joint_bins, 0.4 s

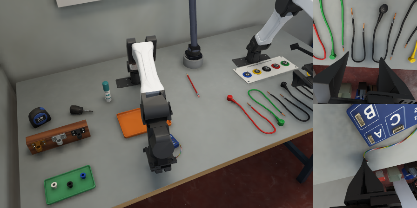R joints -4 49 59 57 89 -2, 553 -332 15, 27 -1 -96, 2 100 0, 0. L joints 1 26 75 80 90 2, 397 294 114, -2 1 -100, -2 100 1, 75. Camera 1023 -448 751, -71 17 -68, 26 97 -2

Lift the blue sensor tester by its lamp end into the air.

128 128 128 128 128 128 95 128 128 128 128 128 128 255
